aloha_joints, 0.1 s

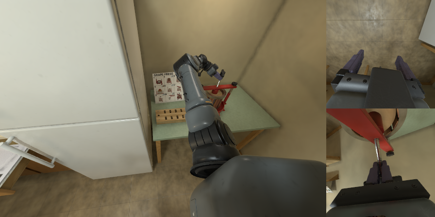R joints -45 110 -91 53 -23 62 -105, -214 -867 1091, -83 11 -55, -13 -99 0, 12. L joints -11 -4 -8 118 -16 -108 23, 350 160 773, 0 0 -100, 0 -100 0, 94. Torso joints 477. Base. Head -85 46. Camera 166 -80 1532, 5 -69 -72, -100 -8 0
[-0.197, -0.062, -0.147, 2.061, -0.287, -1.887, 0.406, 1.00, -0.783, 1.915, -1.587, 0.917, -0.395, 1.078, -1.835, 0.13, 0.477, 0.000, 0.000, 0.000, -1.492, 0.804]

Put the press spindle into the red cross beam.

[-0.197, -0.061, -0.147, 2.061, -0.287, -1.887, 0.406, 1.00, -0.788, 1.913, -1.580, 0.910, -0.393, 1.078, -1.834, 0.54, 0.477, 0.000, 0.000, 0.000, -1.489, 0.804]
